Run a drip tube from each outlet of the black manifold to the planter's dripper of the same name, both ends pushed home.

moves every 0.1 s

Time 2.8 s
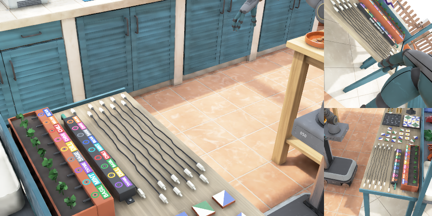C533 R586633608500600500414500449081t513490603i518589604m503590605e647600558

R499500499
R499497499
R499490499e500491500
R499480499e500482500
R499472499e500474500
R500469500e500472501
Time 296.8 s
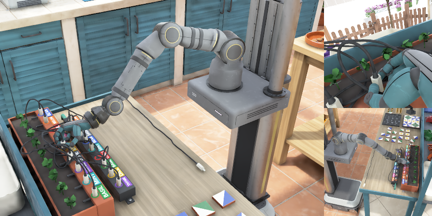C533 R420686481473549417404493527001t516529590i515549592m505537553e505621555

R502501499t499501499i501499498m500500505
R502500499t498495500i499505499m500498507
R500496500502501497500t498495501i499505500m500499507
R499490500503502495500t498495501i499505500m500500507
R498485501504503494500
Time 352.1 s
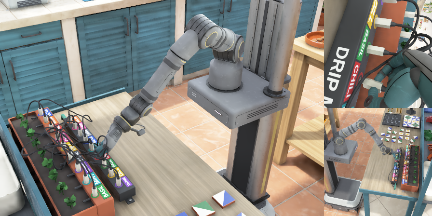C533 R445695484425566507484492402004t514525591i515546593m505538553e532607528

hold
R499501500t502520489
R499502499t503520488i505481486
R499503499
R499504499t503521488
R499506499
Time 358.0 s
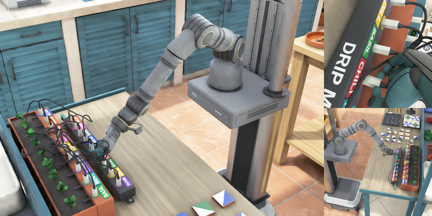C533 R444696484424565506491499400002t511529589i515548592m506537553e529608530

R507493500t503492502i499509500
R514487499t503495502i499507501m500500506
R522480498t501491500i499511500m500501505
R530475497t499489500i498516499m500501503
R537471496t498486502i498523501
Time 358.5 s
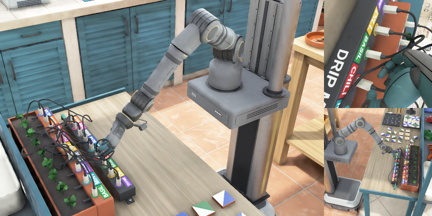C533 R449692484425565507491500400018t514518591i514561591m506536563e534602531

R541469496t498486506i498525504
R540468499i500519504
R538466502t500497501i501508501
R536465505t500495504i501507504
R534463507t500492508i502510506
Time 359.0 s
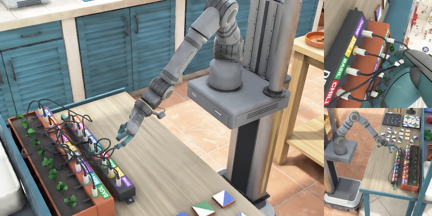C533 R465678483425565507491500400044t513505596i513587596m506536563e548590536

R532462509t503486508i501503508
R530463510t501488504i500498504
R528465511t500493500i500494503
R523470510t498497499i499497501
R518476508
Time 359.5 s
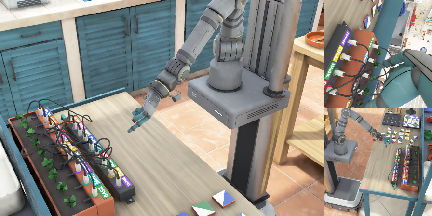C533 R478664487425565507491500400060t514491604i513590603m506536563e560581548

R512484506
hold
hold
hold
hold
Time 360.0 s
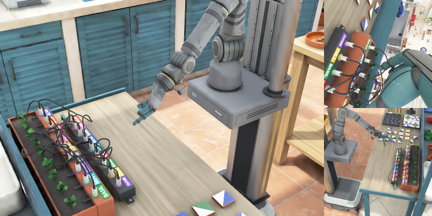C533 R481660488425565507491500400059t513490603i513587605m506536563e563579553

hold
hold
hold
hold
hold
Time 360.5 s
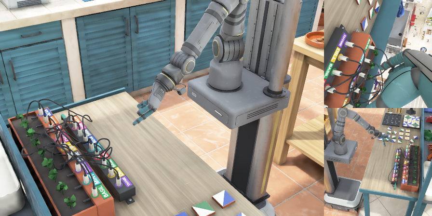C533 R481660488425565507491500400060t513490603i513587605m506536563e563579553

hold
hold
hold
hold
hold
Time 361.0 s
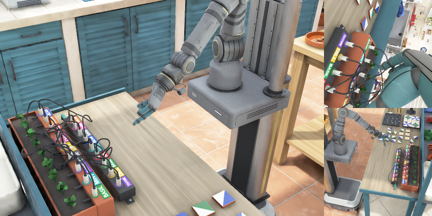C533 R481660488425565507491501400060t513490603i513587605m506536563e563579553

done
